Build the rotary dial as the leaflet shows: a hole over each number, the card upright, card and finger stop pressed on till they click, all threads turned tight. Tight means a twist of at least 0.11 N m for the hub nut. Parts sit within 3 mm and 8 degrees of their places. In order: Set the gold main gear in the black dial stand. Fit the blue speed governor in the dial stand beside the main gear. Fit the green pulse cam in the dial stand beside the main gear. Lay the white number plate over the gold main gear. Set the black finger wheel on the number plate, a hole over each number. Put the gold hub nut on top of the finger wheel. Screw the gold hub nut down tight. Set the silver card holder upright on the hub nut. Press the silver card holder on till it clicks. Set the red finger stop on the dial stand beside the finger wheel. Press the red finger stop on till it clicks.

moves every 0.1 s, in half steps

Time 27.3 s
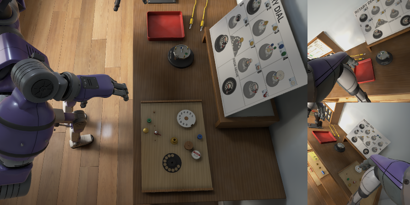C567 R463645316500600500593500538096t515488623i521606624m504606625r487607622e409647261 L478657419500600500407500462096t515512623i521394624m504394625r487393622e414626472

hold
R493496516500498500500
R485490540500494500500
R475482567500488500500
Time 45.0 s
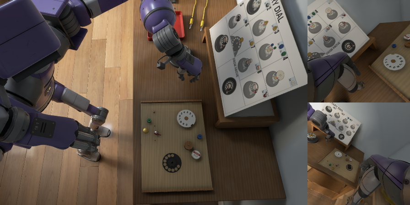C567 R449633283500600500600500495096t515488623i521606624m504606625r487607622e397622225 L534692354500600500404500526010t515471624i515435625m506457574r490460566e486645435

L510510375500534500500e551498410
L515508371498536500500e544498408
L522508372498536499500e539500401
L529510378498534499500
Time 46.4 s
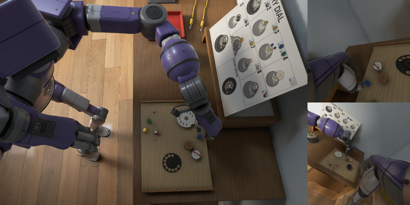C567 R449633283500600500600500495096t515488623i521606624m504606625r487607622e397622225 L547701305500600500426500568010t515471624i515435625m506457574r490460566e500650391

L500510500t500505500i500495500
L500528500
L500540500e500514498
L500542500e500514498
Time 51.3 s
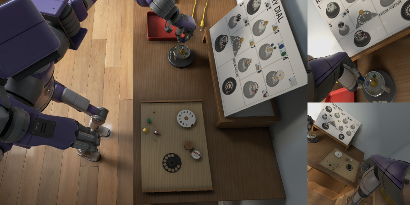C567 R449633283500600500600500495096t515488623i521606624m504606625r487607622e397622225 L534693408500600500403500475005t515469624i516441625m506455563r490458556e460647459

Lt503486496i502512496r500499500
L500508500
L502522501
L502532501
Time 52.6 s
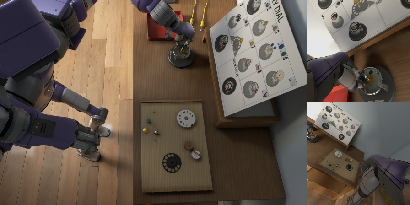C567 R449633283500600500600500495096t515488623i521606624m504606625r487607622e397622225 L534703408500600500403500475005t516468624i516441625m506455563r490457556e460649459

L500510500
hold
L500502500
hold
Lt501489497i502510497
Lt500496499i500503499
Lt500501500i500499500
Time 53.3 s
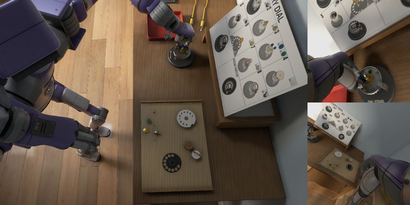C567 R449633283500600500600500495096t515488623i521606624m504606625r487607622e397622225 L534704408500600500403500475006t516469624i516441626m506455563r490457556e460649459

Lt500501500
Lt500502500i499498500
Lt500502500i499497500
Lt500504500i499495500
Li499494500
Lt500501500i499493501
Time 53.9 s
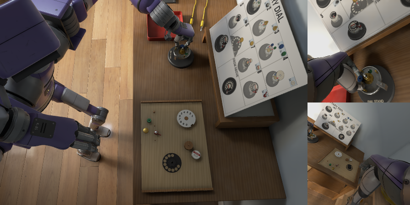C567 R449633283500600500600500495096t515488623i521606624m504606625r487607622e397622225 L534704408500600500403500476010t516473624i516439624m506455563r490457556e460649459

Li499493501
L500496500t501501500i499493501
L500472500i499492501
L499444496
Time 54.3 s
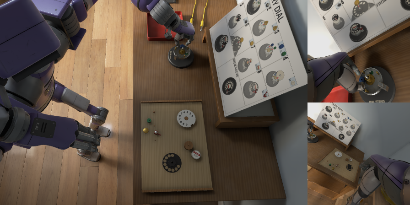C567 R449633283500600500600500495096t515488623i521606624m504606625r487607622e397622225 L534700408500600500403500475015t516473624i515432625m506455563r490457556e460649459

L487436468t499500500i500500501m500501505r500502504
L473444436t499499500i500502500m500502507r500501505e533482482
L460470407500502500500i500503500m500501509r500501505e548482468
L452496390r500501505e562486457
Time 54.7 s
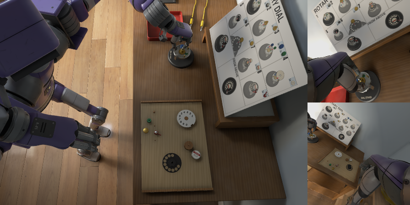C567 R449633283500600500600500495096t515488623i521606624m504606625r487607622e397622225 L527690392501600500403501476012t515473624i515433626m506457570r490458561e466645455

L449508387500502502500m500499504r500501505
L449508387m500500502r500501504
L449510385498502500500m500500502
L451510384498504500500r500501501e574490403
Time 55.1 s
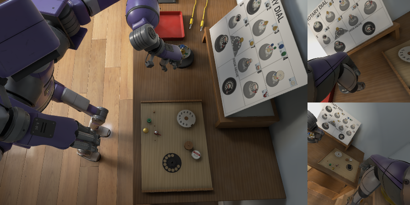C567 R449633283500600500600500495096t515488623i521606624m504606625r487607622e397622225 L516692367500600500403500477012t515473624i515434626m506457573r490459566e482644440

L451510386
L449508387e562492379
L448508383500502502500e552470369
Re498500500 L449508385e534440363
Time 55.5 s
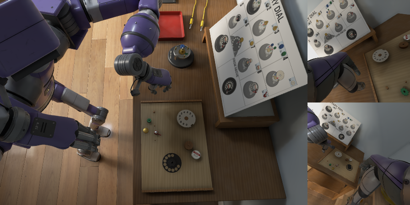C567 R449633283500600500600500495096t515488623i521606624m504606625r487607622e397622225 L505694342500600500402500479012t515473624i515434626m506457574r490460566e496641414

L450510388500502500500e518434364
L454514398e503450372
L466526426498502500500e499484406
L479534455e502516446
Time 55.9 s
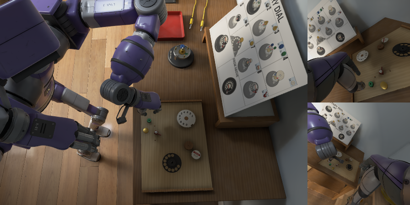C567 R449633283500600500600500495096t515488623i521606624m504606625r487607622e397622225 L497698323500600500402500480012t515473624i515434626m506457574r490460566e498631387

L492524481e503518479
hold
hold
L500500500
L500502500t499502500i500498500
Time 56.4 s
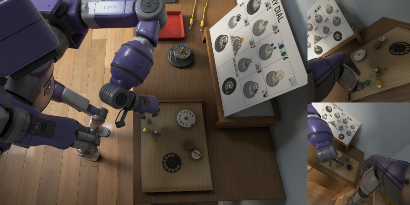C567 R449633283500600500600500495096t515488623i521606624m504606625r487607622e397622225 L496701322500600500402500480012t515473624i515434626m506457574r490460566e498633384

L502518500i500497500
L502534500t500502500
L500540500
L500540500t500501500
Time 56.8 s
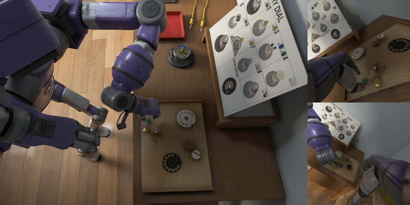C567 R449633283500600500600500495096t515488623i521606624m504606625r487607622e397622225 L496707322500600500402500480016t515475624i515431626m506457574r490460566e499637383

L500532500
L500522500
L500510500
hold
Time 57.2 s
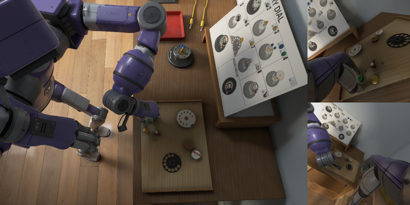C567 R449633283500600500600500495096t515488623i521606624m504606625r487607622e397622225 L496712322500600500402500480016t515475624i515431626m506457574r490460566e499641383

hold
Lt500494500i500506500
hold
Li500506500
Lt500495500i501507500
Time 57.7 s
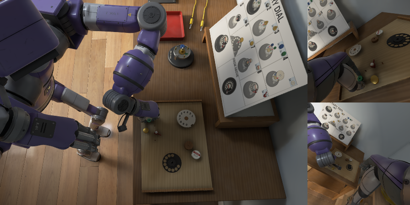C567 R449633283500600500600500495096t515488623i521606624m504606625r487607622e397622225 L496712322500600500402500480009t515470625i515436626m506457574r490460566e499641383

Lt500496500i501506500
Lt500495500i501507500
Lt500497499i500505499
Lt501492497i501509496m500500498r500500498
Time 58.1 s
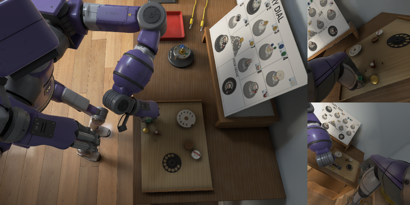C567 R449633283500600500600500495096t515488623i521606624m504606625r487607622e397622225 L496712322500600500402500480005t515468625i516440627m506457574r490460566e499641383

Lt501487495i502513494m500500497r500500497
Lt501486495m500500497
Lt501486496i502512496m500500497r500500497
Lm500500497r500500497
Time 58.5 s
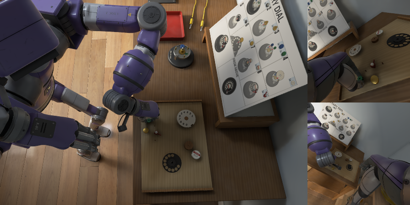C567 R449633283500600500600500495096t515488623i521606624m504606625r487607622e397622225 L496712322500600500402500480003t515467624i516441625m506456571r490460563e499641383

L500490500m500500497e497486497
Re504504501 L500470500t502487496m500500497r500500497
L503444503
L505418511502496500500i502514495m500500497r500499497e495452522
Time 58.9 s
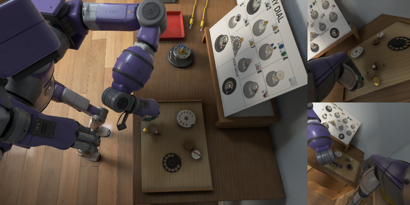C567 R449633283500600500600500495096t515488623i521606624m504606625r487607622e397622225 L496706322500600500402500480003t515467624i516441625m507456567r490460559e499637384

L520414534500480500500e488426536
L539444573500460500500e486438555
L554472602500446500500m500500497r500499499e483450570
L560484609500442500500e484468573
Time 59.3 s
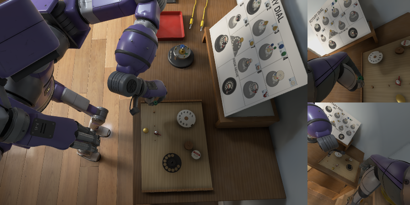C567 R449633283500600500600500495096t515488623i521606624m504606625r487607622e397622225 L504692336500600499411500455003t515467624i516441625m507456565r490459557e496623396

L560490609502440501500e488494575
L560494609502440501500m500499499r500499499e490510572
L561494611502440500500e487512569
L559494612502440500500e484508563
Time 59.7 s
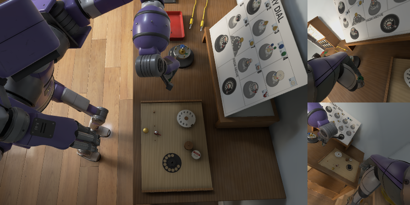C567 R449633283500600500600500495096t515488623i521606624m504606625r487607622e397622225 L517690361499600500440499420004t515467624i516441625m507455563r490458556e493624412

L561494611502440500500
L561492611501438498500
L558494610501440498500
L558496608500442500500e488508529
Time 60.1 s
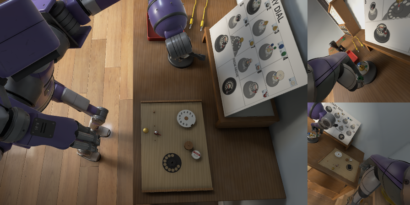C567 R449633283500600500600500495096t515488623i521606624m504606625r487607622e397622225 L530689385500600500482500402004t515467624i516441625m507455563r490457556e489627423

L549506589500452500500e494510518
L534520560501468498500e501514506
L517526531502484500500e506516499
L507514511502494500500
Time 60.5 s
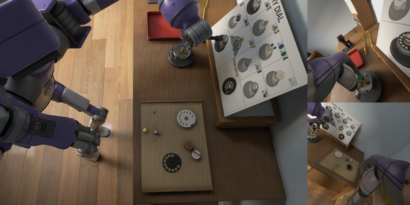C567 R449633283500600500600500495096t515488623i521606624m504606625r487607622e397622225 L538692400499600500509500400004t515467624i516441625m507455563r490457556e489630426

hold
hold
L500512498
L501528498
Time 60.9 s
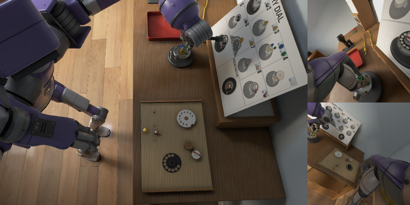C567 R449633283500600500600500495096t515488623i521606624m504606625r487607622e397622225 L538694400500600500509500400004t515467624i516441625m507455563r490457556e489631426

L501534498
L500530500
L500524500
L500516500
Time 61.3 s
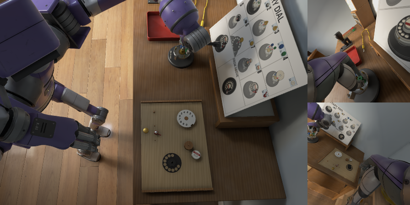C567 R449633283500600500600500495096t515488623i521606624m504606625r487607622e397622225 L538700400500600500509500400004t515467624i516441625m507455563r490457556e490634425

L500508500
hold
hold
hold
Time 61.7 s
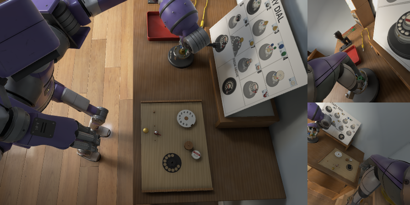C567 R449633283500600500600500495096t515488623i521606624m504606625r487607622e397622225 L538701400500600500509500400004t515467624i516441625m507455563r490457556e490634425

L500506498
L500512500
L500510500
hold
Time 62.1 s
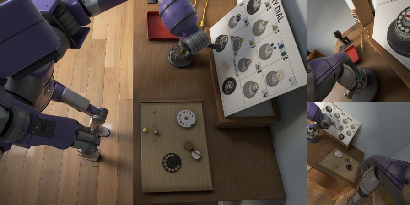C567 R449633283500600500600500495096t515488623i521606624m504606625r487607622e397622225 L538703400500600500509500400004t515467624i516441625m507455563r490457556e491635425

hold
Lt500492498i501508498
Lt500499500i500501500
Lt500501500i500499500
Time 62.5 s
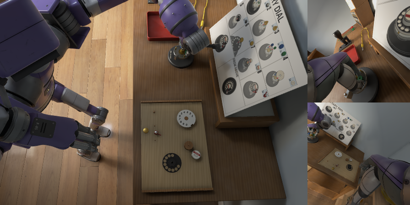C567 R449633283500600500600500495096t515488623i521606624m504606625r487607622e397622225 L538703400500600500509500400004t515467624i515440626m507455563r490457556e491635425

Lt500502500i500499500
L500502500t500503500i500499499
Lt500503500i500498499
Lt500504500
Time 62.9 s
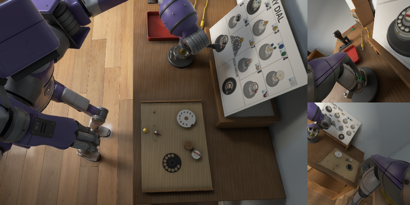C567 R449633283500600500600500495096t515488623i521606624m504606625r487607622e397622225 L538703400500600500509500400007t515469624i515438625m507455563r490457556e491635425

Lt500504500
L500494500
L500474500
L500454500t500500501i499499500m500500502r500501503
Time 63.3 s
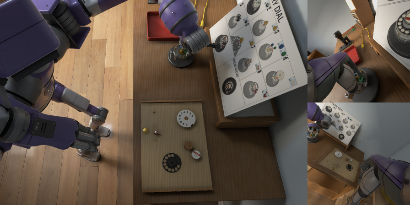C567 R449633283500600500600500495096t515488623i521606624m504606625r487607622e397622225 L538701400500600500509500400011t515472624i515437625m507455563r490457556e490634425

L500444500t500499500i500499500m500501507r500502506e492470502
L500450500m500500506r500503507
L501472498t500499500m500502506r500501506
L502492500m500502504r500500504
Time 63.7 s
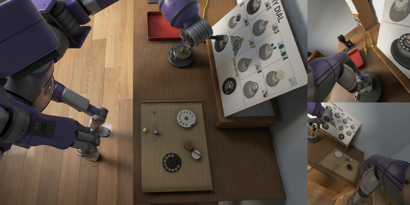C567 R449633283500600500600500495096t515488623i521606624m504606625r487607622e397622225 L538691400500600500509500400011t515471624i515435625m507456569r490460563e489629426

Lm499500505
Lr500500502
L499500494500506500500t500505500i500494500m500499502
L499502478500518500500t500511500i500489500m500500501
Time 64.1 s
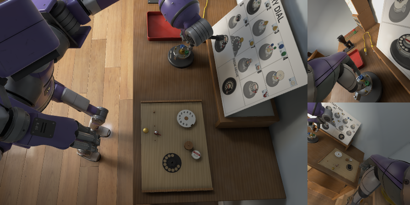C567 R449633283500600500600500495096t515488623i521606624m504606625r487607622e397622225 L538691400500600500509500400010t515471624i516435625m506457573r490460566e489629426

L498502457500532500500t500516500i499484500
L496504437500548500500t500518500i499483500
L495506423500560500500t500518500i500482500
L494506413500568500500t500518500i500483500e507490478
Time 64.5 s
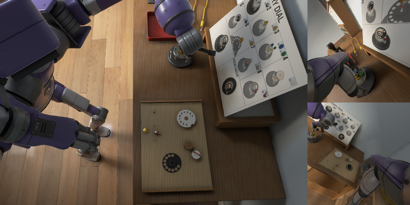C567 R449633283500600500600500495096t515488623i521606624m504606625r487607622e397622225 L538692389500600500480500402037t515489625i515417625m506457574r490460566e490629422

L496504411498572500500t500512500e505486478
L495504409498572500500e505488478
L494504413500570500500e506496482
L496504411500572498500e506494480
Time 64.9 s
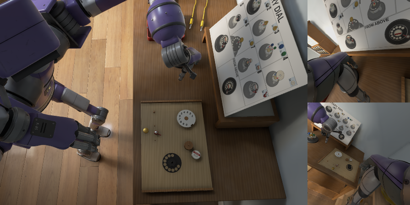C567 R449633283500600500600500495096t515488623i521606624m504606625r487607622e397622225 L537693366500600501427500432059t515504625i515403625m506457574r490460566e492626417

L496506411498572500500
L493506409498572500500
L495506407498572500500
L496506411498572500500e508506480
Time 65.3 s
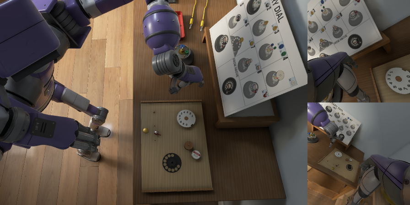C567 R449633283500600500600500495096t515488623i521606624m504606625r487607622e397622225 L535694346500600501402500481059t515504625i515403625m506457574r490460566e494627413

L496506413498570500500e506502482
L496506413498570500500e509508475
L497514423498562500500e509514477
L498528447498542499500
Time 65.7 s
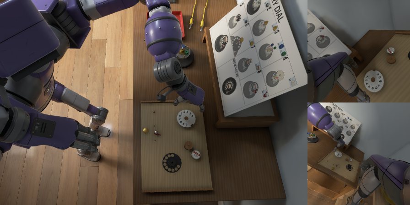C567 R449633283500600500600500495096t515488623i521606624m504606625r487607622e397622225 L534696329500600501404499527059t515504625i515403625m506457574r490460566e495628407

L500532471498524499500
L502520489
hold
hold
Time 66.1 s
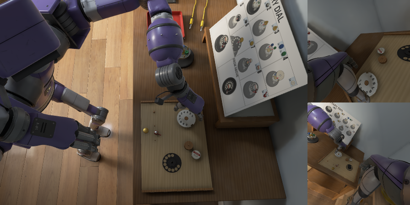C567 R449633283500600500600500495096t515488623i521606624m504606625r487607622e397622225 L534700324500600500409500542059t515504625i515403625m506457574r490460566e497631406

L500500500
L500508500
L500526500
L500538500
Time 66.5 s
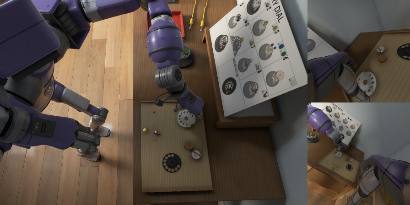C567 R449633283500600500600500495096t515488623i521606624m504606625r487607622e397622225 L534704324500600500409500541059t515504625i515403625m506457574r490460566e497633405

L500542500
L500538500
L500530500
L500518500e501502496
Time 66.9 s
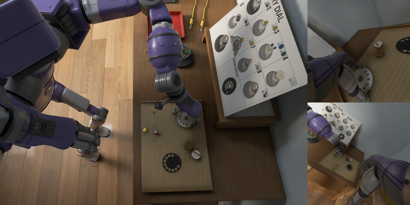C567 R449633283500600500600500495096t515488623i521606624m504606625r487607622e397622225 L534712324500600500409500542059t515504625i515403625m506457574r490460566e498637404

hold
L502500500
hold
hold
Lt500496500i500505500
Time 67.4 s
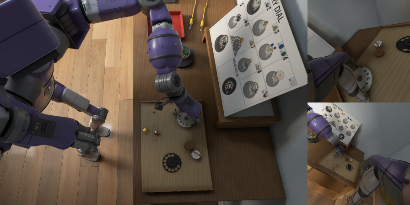C567 R449633283500600500600500495096t515488623i521606624m504606625r487607622e397622225 L534712324500600500409500541059t515504625i515403625m506457574r490460566e498637404

hold
Lt500496500i500505500
Lt500496500i500505500
Lt500496500i500505500
Li500505500
